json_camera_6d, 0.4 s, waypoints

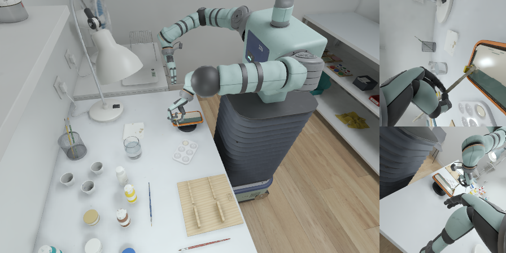R -94 -269 1104, -4 68 73, 22 72 -66, 81, tips 13 -16 101, 18 94 102, 3 95 103. L -58 -14 907, 10 97 21, 98 -13 16, 0, tips 14 -30 90, 16 -45 91, 5 -38 54. Base. Camera 756, 4 -68 -73
{"right": {"position": [-0.094, -0.269, 1.104], "rotation": [0.976, -0.134, 0.173, 0.216, 0.720, -0.660], "gripper": 0.081, "thumb": [0.013, -0.016, 0.101], "index": [0.018, 0.094, 0.102], "middle": [0.003, 0.095, 0.103]}, "left": {"position": [-0.058, -0.014, 0.907], "rotation": [-0.184, -0.188, 0.965, 0.978, -0.132, 0.161], "gripper": 0.000, "thumb": [0.014, -0.030, 0.090], "index": [0.016, -0.045, 0.091], "middle": [0.005, -0.038, 0.054]}, "base": [0.000, 0.000, 0.000]}

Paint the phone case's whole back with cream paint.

{"right": {"position": [-0.093, -0.269, 1.104], "rotation": [0.976, -0.134, 0.173, 0.216, 0.720, -0.659], "gripper": 0.081, "thumb": [0.013, -0.016, 0.101], "index": [0.018, 0.095, 0.102], "middle": [0.003, 0.095, 0.103]}, "left": {"position": [0.024, -0.025, 0.922], "rotation": [-0.185, -0.189, 0.964, 0.979, -0.126, 0.163], "gripper": 0.000, "thumb": [0.014, -0.033, 0.089], "index": [0.017, -0.041, 0.089], "middle": [0.005, -0.038, 0.054]}, "base": [0.000, 0.000, 0.000]}
